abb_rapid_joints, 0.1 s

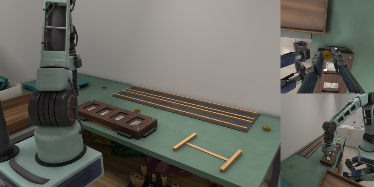R joints -33 24 17 101 -8 55 -57, 360 354 103, 1 1 -100, 93 36 2, 24. Torso joints 258. Base. Camera -336 -601 512, 73 58 -35, 61 -79 -3
MoveAbsJ [-33.3,23.5,17.1,101.4,-8.2,55.2,-57.2], vmax, fine, tool0;
g_MoveTo 24.3;
Set_torso [257.7];
Set_base [0.0,0.0,0.0];

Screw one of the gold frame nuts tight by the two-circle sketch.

MoveAbsJ [-32.5,21.3,18.7,105.7,-8.3,53.8,-61.6], vmax, fine, tool0;
g_MoveTo 14.7;
